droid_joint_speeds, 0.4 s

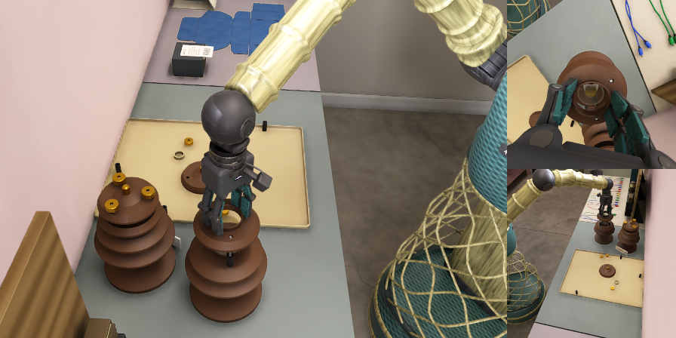R joints 132 6 23 71 -23 -66 -82, 907 -115 1072, 0 0 -100, 98 22 0, 59. Torso joints 603. Base. Camera 1189 420 1765, -39 -62 -69, -87 49 5

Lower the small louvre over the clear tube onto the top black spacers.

[-0.01, 0.00, 0.00, 0.00, 0.00, 0.01, 0.00, 0.56, 0.000, 0.000, 0.000, 0.000]
